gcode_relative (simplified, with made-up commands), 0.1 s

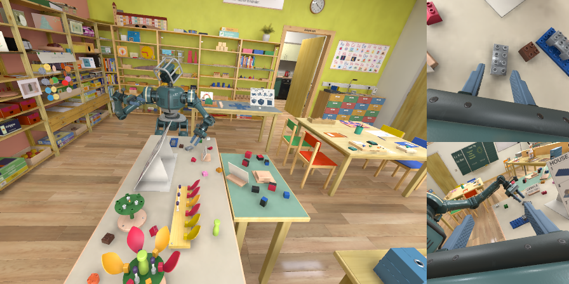R 392 -191 299, 21 97 -10, 97 -23 -13, 90. L 607 256 48, 37 -51 -77, -81 -58 0, 46. Base. Camera 1898 261 695, -89 11 -44, 8 99 9

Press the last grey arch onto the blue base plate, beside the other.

T2 G91 G1 X0.3 Y-0.8 Z-6.2
